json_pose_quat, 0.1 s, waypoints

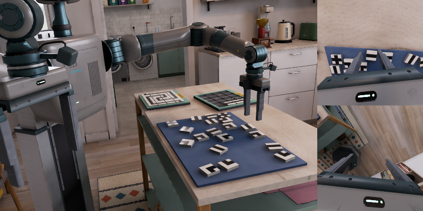R 397 -450 260, 0 0 -100, 0 -100 0, 128. L 632 405 66, -1 0 -100, 78 -62 -1, 60. Base. Camera 817 -776 509, -45 84 -31, 89 45 -7
{"right": {"position": [0.397, -0.450, 0.260], "rotation": [0.001, 1.000, 0.000, 0.001], "gripper": 0.128}, "left": {"position": [0.632, 0.405, 0.066], "rotation": [0.004, -0.900, -0.436, 0.002], "gripper": 0.060}, "base": [0.000, 0.000, 0.000]}

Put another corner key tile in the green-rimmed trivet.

{"right": {"position": [0.397, -0.450, 0.259], "rotation": [0.000, 1.000, 0.000, 0.000]}, "left": {"position": [0.658, 0.360, 0.066], "rotation": [0.003, -0.900, -0.436, 0.001]}}
